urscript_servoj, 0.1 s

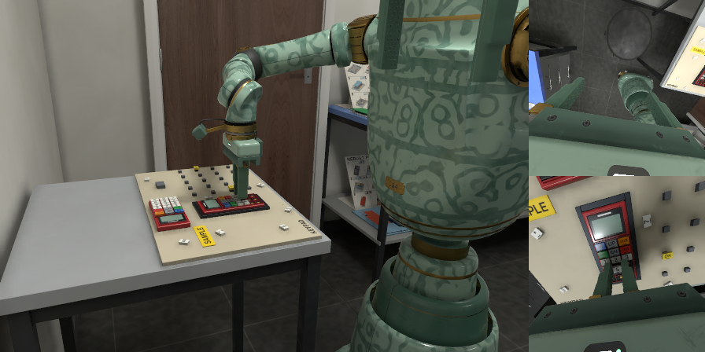R joints 84 39 -91 111 -137 102 42, 443 -150 44, 0 0 -100, -1 -100 0, 16. L joints -4 136 22 104 164 -99 56, 431 345 350, 0 0 -100, 0 -100 0, 110. Torso joints 281. Base. Camera 720 652 372, -36 -87 -33, -93 38 2
servoj([1.4660, 0.6782, -1.5865, 1.9364, -2.3913, 1.7781, 0.7303]) # right
rq_move(217) # right
servoj([-0.0700, 2.3743, 0.3827, 1.8161, 2.8632, -1.7203, 0.9758]) # left
rq_move(0) # left
set_torso([0.281])
set_base([0.000, 0.000, 0.0000])

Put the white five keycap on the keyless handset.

servoj([1.4599, 0.6781, -1.5884, 1.9310, -2.3943, 1.7713, 0.7289]) # right
rq_move(224) # right
set_base([0.000, 0.000, 0.0001])
